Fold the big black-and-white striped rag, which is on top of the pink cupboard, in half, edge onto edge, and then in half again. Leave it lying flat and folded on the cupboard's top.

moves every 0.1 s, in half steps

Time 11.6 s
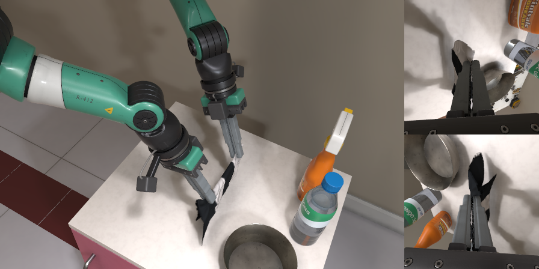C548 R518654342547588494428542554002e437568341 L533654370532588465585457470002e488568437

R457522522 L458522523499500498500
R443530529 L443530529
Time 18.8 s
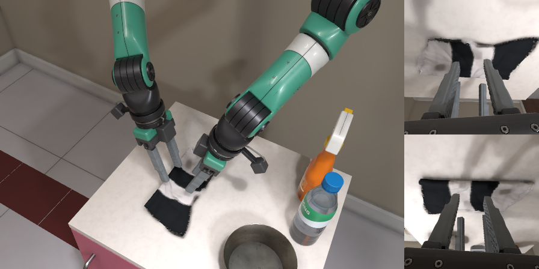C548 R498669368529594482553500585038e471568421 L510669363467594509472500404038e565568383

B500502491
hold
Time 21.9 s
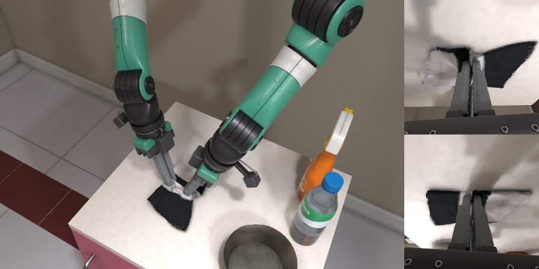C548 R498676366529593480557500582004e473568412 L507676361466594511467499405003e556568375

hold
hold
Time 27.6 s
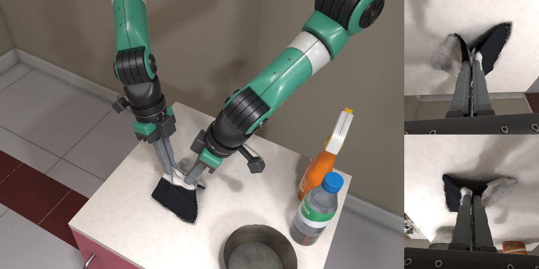C548 R498664366527593476557505582003e471568428 L508664361465593507467495406003e568568384

R486420476461502521500 L488420475460500517500
R479428461458502523500 L481426460456498519500
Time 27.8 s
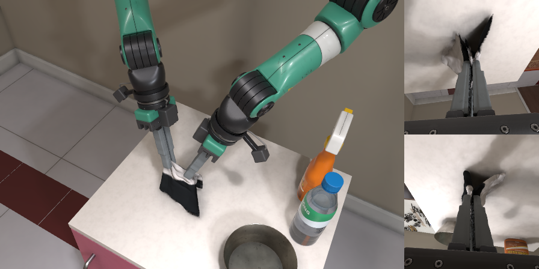C548 R497658365521592467556516581003e468567434 L507658360461592497468484407003e574567388

R473434449456502524500 L474432450454498520500
R468440438457502525500 L469440440453498523500
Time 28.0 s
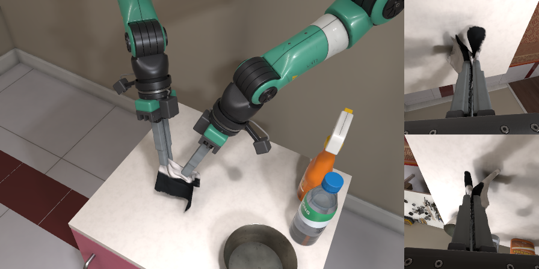C548 R495652362516589457555528578003e466567437 L505653356456589486469471409003e579566389

R465446432455502526500 L466446434453500523500
R463452429455502526500 L465452428453500523500
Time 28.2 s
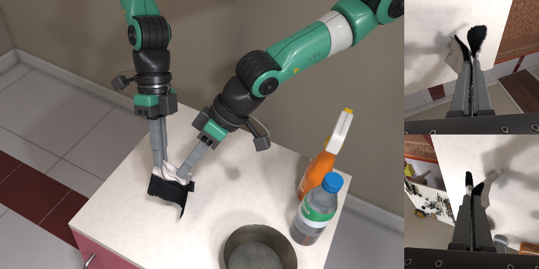C548 R493649358511585449554538575003e464566438 L503649353453585478471461412003e581566389

R463458429455502526500 L465458428452498521500
R463464429454502524500 L465464428452498521500
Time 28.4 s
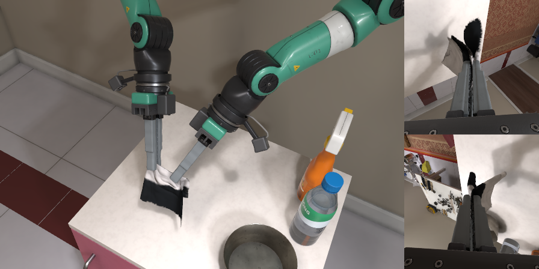C548 R490645352505579439551550570003e464566437 L500645347448579468474449418003e581566388

R465468432454502524500 L467468432452498521500
R468474438458502523500 L468472438456498519500
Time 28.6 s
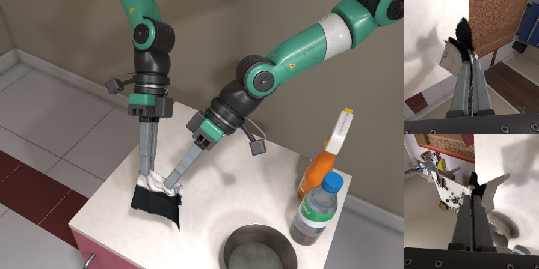C548 R487642345499569428547564561003e464567436 L497642340443569456478435427003e580566387

R471478445462502523500 L473478444460498517500
R474482450464502522500 L477484451463498516500
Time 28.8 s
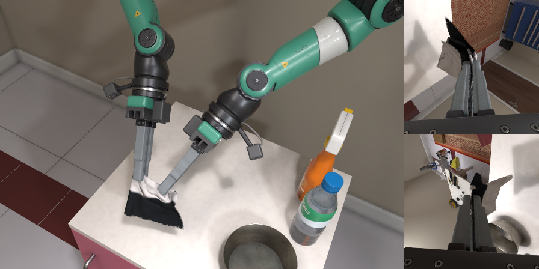C548 R485640341495561421543573553003e465567434 L495640336440561448482426435003e578567386

R476486456466502521500 L479486457464498517500
R479488461465502519500 L481488460464498517500
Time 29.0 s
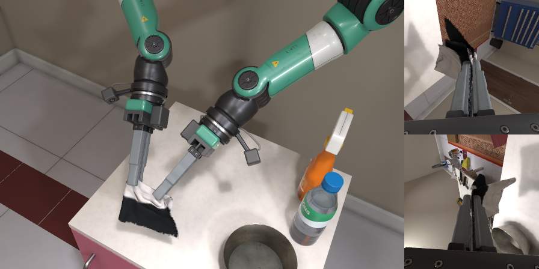C548 R483639338492555417540578548003e467568431 L494639333438555444485421440003e575567385

R482490467465502519500 L483490466462498518500
R486490471465502519500 L483490475464500517500
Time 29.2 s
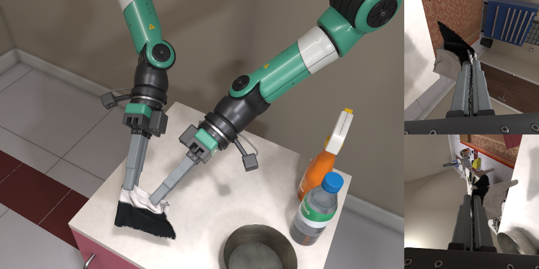C548 R482639335489547412536584540003e468568428 L492639330437547438489415448003e571568383

R491492482473502513500 L488492484474500515500
R497494490482500509500 L492492493
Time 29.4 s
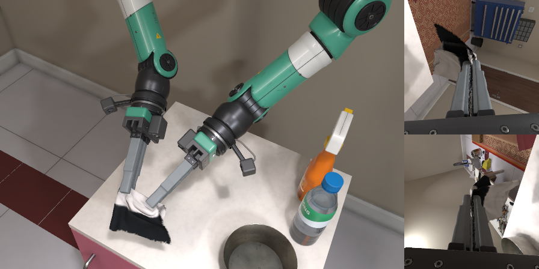C548 R481638333486538408532589532003e471568423 L491638328435538434493410456003e567568382

hold
L500498500496500502500
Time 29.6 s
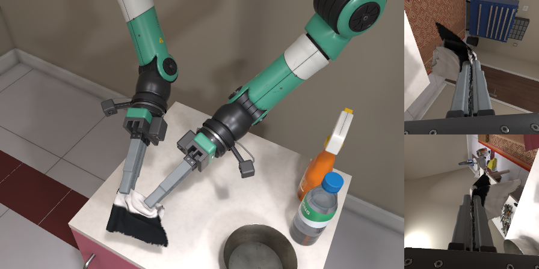C548 R480638332486533407530591528003e472568422 L490638327434533433495409460003e566568381

hold
hold
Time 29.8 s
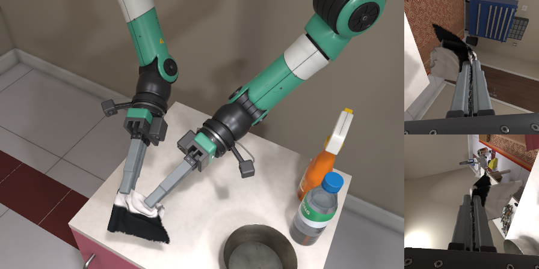C548 R480637332486532406529592527003e472568421 L490638327433532433495408460003e565568381

hold
hold
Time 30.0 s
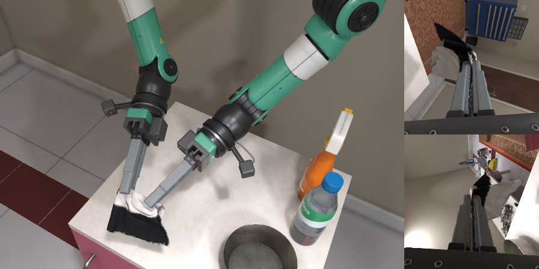C548 R480637332486532406529592527003e472568421 L490638328433532433495408461003e565568381

hold
hold
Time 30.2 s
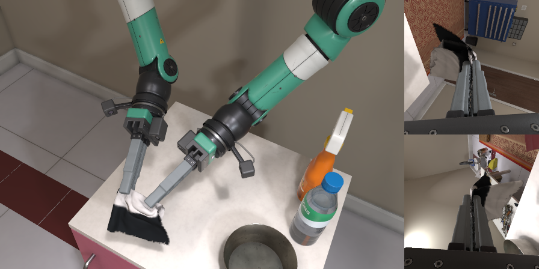C548 R480637332486532406529592527003e472568421 L490638327433532433495408461003e565568381

L499498498
hold
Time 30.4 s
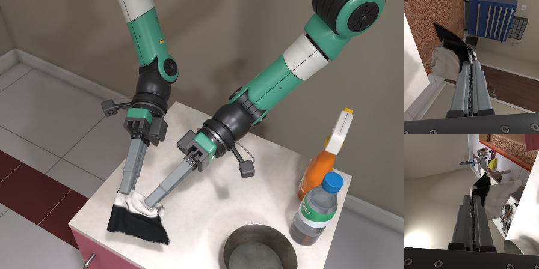C548 R480637332486532407529592527003e472568421 L490638327433532433495408461003e565568381

hold
hold
L500500500
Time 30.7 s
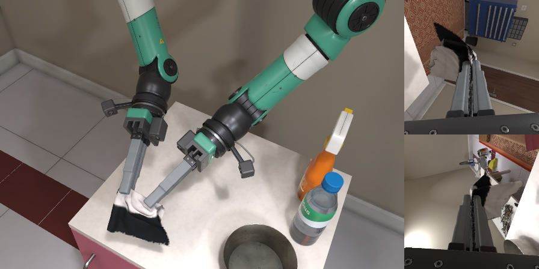C548 R480637332486532407529592527003e472568421 L490637327433532433495408461003e565568381

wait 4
R500508500e500508500 L500508500e500508500
R500524500e500524500 L500524500e500524500
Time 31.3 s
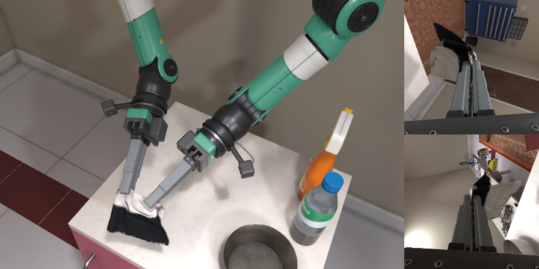C548 R480638332486532407529592527003e472569421 L490638327433532433495408461003e565568381

R500544500e501542497 L500544500e497542499
R500560500e505554491 L500560500e492554497
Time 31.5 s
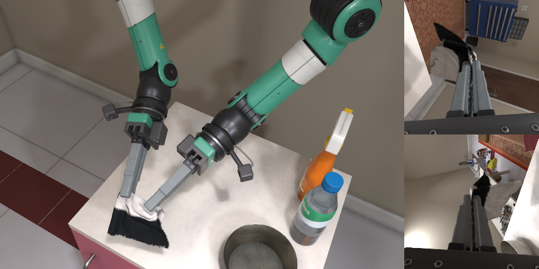C548 R480642332486533407529592527003e472571421 L490641327433532433495408461003e565571381

R498568501e507558488 L500568500e487558495
R498568501e506558488 L499566498e489558496
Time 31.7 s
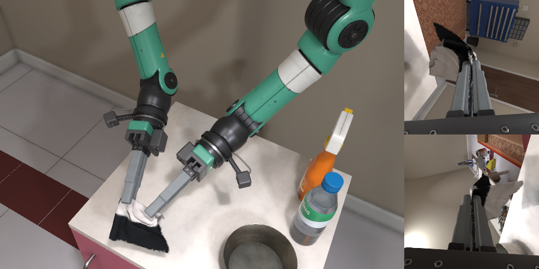C548 R480647332486532406529592527003e473576420 L490647327433532433495408461003e564576381

R500556500e499558503 L500556500e503558501
R500538500e492548515 L500538500e516548506
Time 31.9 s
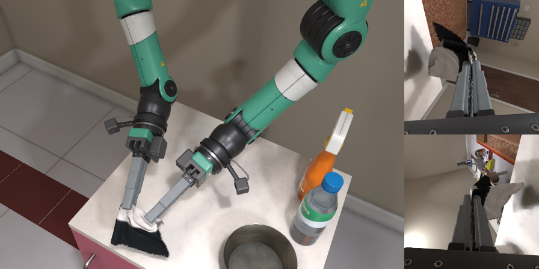C548 R480652332486532406529592527003e473580420 L490651327433532433495408461003e563580380

hold
L500506500
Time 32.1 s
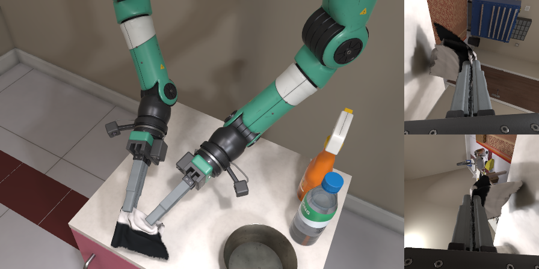C548 R480653332486532407529592527003e472584421 L490653327433532433495408460003e565584381

hold
hold
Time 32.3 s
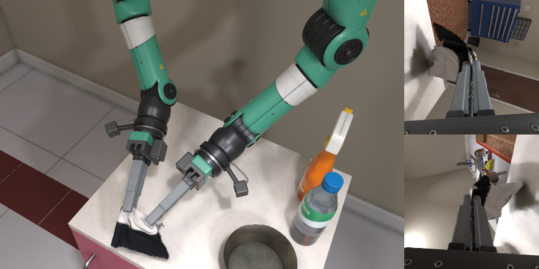C548 R480653332486532407529592527003e472584422 L490653327433532433495408461003e565584381

hold
hold
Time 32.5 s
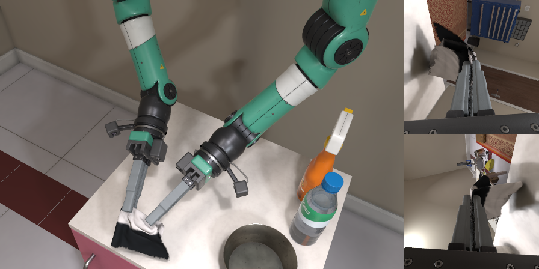C548 R480653332486532407529592527003e472584422 L490653327433532433495408461003e565584381

R503510505509500496500 L504510505509500496500
R506520513518500491500 L509520514516500492500
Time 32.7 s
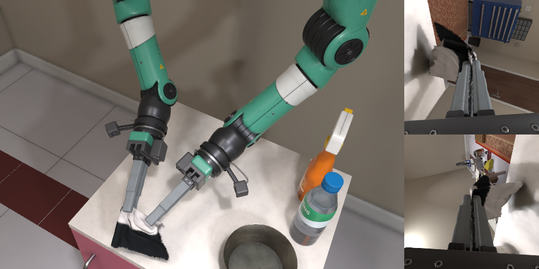C548 R480654332486534407530591529003e472584422 L490653327434534433495409459003e565584381

R513524527521498488500 L514524529522502490500
R522522541521498488500 L521524543520504490500
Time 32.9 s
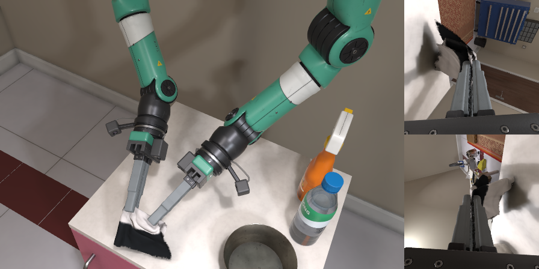C548 R481655334487539409532589533003e471584424 L491655329434538435493411455003e568584382

R531522560521496488500 L529522559522504491500
R538526575523496487500 L537524573524504490500
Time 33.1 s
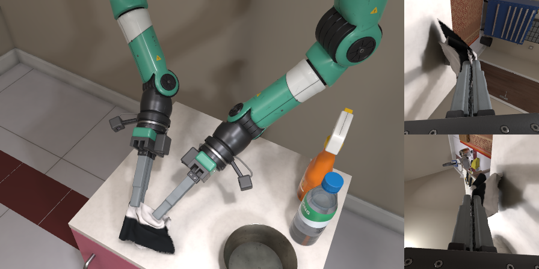C548 R483657337489544411535586538003e469584427 L493657333435543438490414450003e571583383

R542534582523496487500 L541534580526504490500
R540544583522496485500 L542544582526504490500
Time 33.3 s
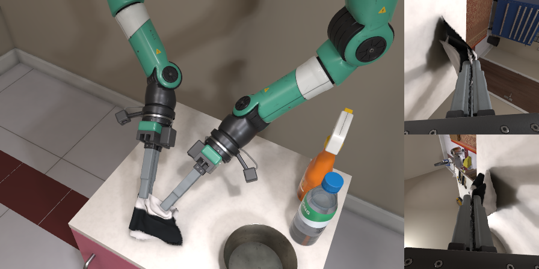C548 R486659344492550414538582543003e465583429 L496659339435549442487418444003e576583383

R537554576523496487500 L538556575524502490500
R532560567521498488500 L535560568522502491500
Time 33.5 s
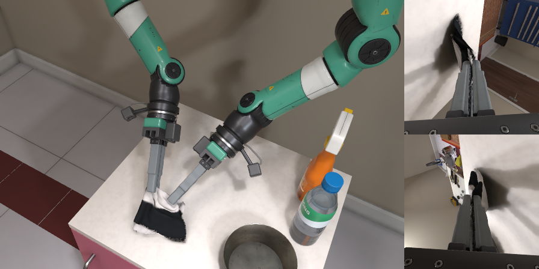C548 R489663350494555417540578548003e463583429 L499662345436555446485422439003e578582381

R527564556517498490500 L529564555518502491500
R523560542514498491512 L523562542514502493512
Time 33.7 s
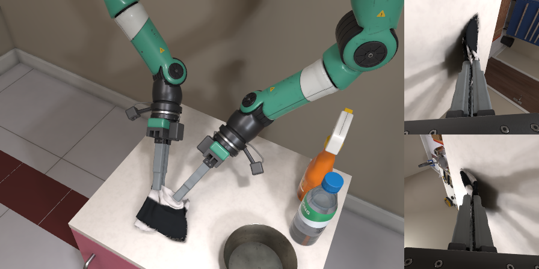C548 R492667355496559419542574552003e464583427 L501667350437559449483426435003e577583379

R513542527
R503520512505500497520 L507520510505500497519
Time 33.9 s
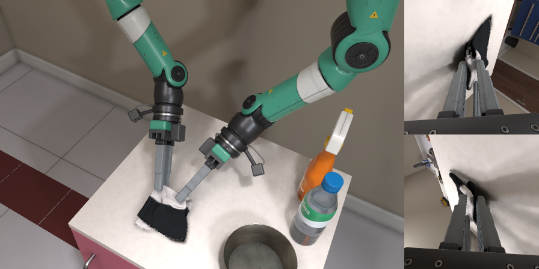C548 R493672358498562421544571555022e466584425 L503672353438561451481428433022e575583378

R499502503 L503500501
R499490498 L502490499
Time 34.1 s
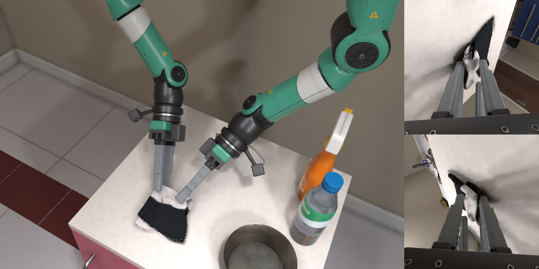C548 R493672358498562422544571555025e466584425 L503672353438562452481429432024e575583378

R502484504 L502482504
R505478511502500499500 L507478510501500497500
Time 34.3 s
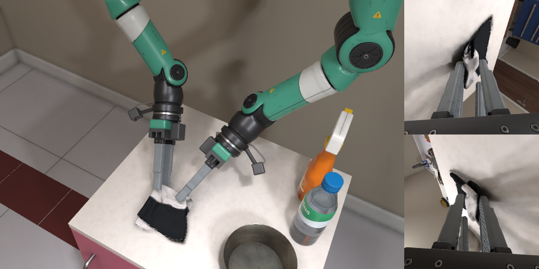C548 R493671358498562422544571555025e465584426 L503671353438562452481429432024e576583378

R507474519514502498500 L511474514509496491500
R509474522526506494490 L516474519520494481490
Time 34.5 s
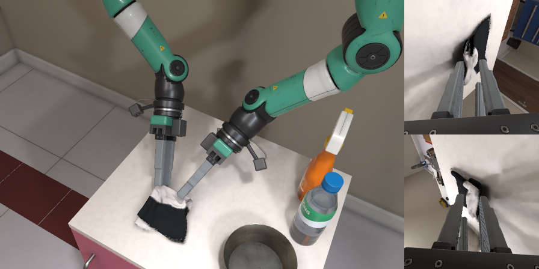C548 R494669360498565424545569557025e462583427 L504669354440564452480431431024e579582377

R505478515535506490500 L520480510529494477500
R503482505536502487484 L526484499533498477484
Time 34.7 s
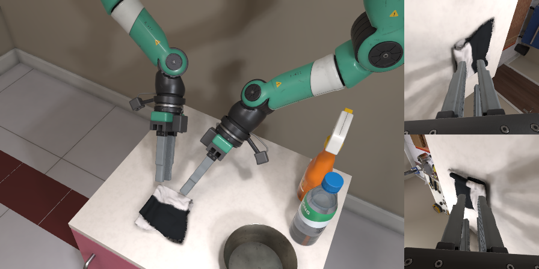C548 R494667361498572431548562563012e459582430 L506667355446572457477438425010e583581377

R499492494534500483500 L523494487533500482500
R496504487533498482500 L509502482535500485500
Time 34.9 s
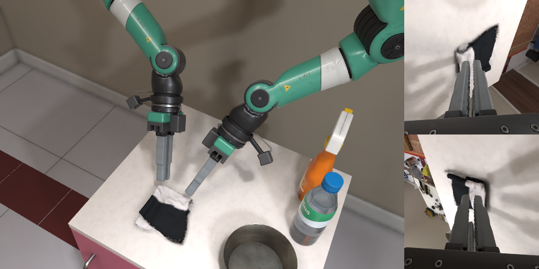C548 R494667361501578438550553568007e459582434 L509667354451579464474447419005e586580382

R495520485535498481500 L497516484535500485500
R496532487535498481500 L492530488537502484500
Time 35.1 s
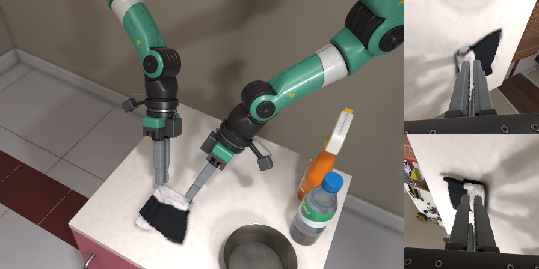C548 R493668360504583444552546572007e462582436 L509668353453583469473453416005e584580387

R501538493535498481500 L494540496537502484500
R504542500537498480500 L499542503539502484500
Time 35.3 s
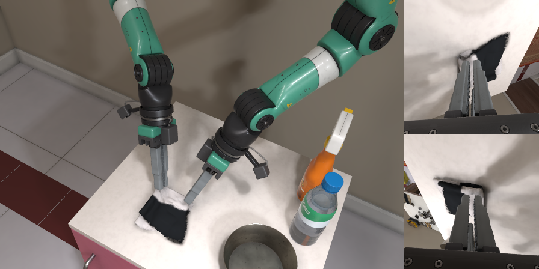C548 R493672359510588454554534577007e466583434 L508672352458588480471466411005e579582389

R504534505530498483500 L499534507531502487500
hold
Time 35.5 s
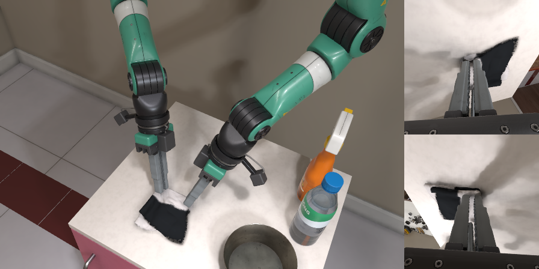C548 R493674359513591460556526579007e469583431 L508674352460591486470473409005e574583388

R504508503509500496497
R503502501504500498500
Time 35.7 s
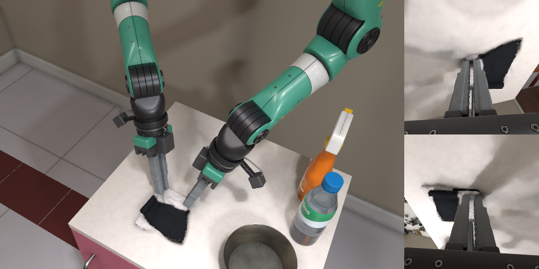C548 R493675359515592464556522580003e469583430 L508675353462592490469477408005e573583387

hold
R500500500500500500508
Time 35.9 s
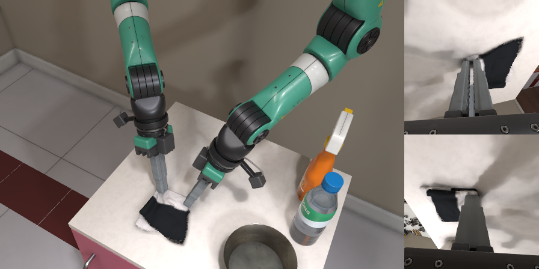C548 R494675359515592464556522580000e469584430 L508675353462592490469477408005e572583387

hold
R501500502500500500500
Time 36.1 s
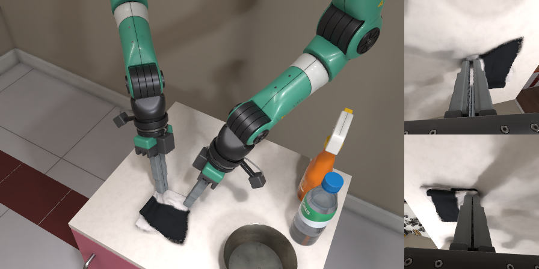C548 R494675359515592464556522580006e469584430 L508675353462592490469477408005e572583387

R500500500
hold
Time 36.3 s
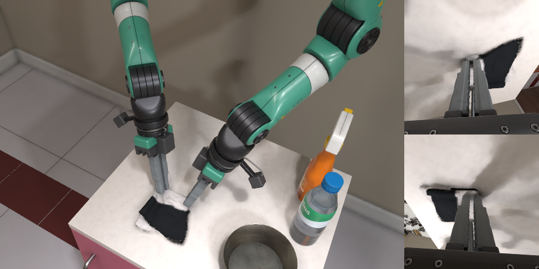C548 R494675359515592464556522580006e469584430 L508675353462592490469477408005e572583387

hold
hold
R500486500491500504508 L500484500493500503509
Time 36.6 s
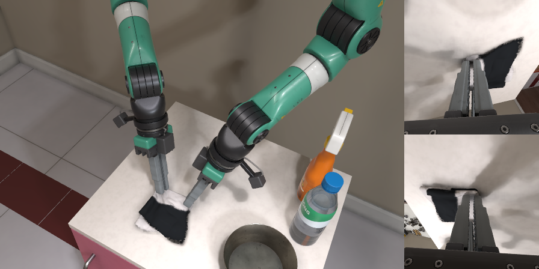C548 R494675359515592464556522580006e469584430 L508675353462592490469477408005e572583387

R498468501483500510532 L500468500482500509533
R496442500470500517500 L503440496469500515500
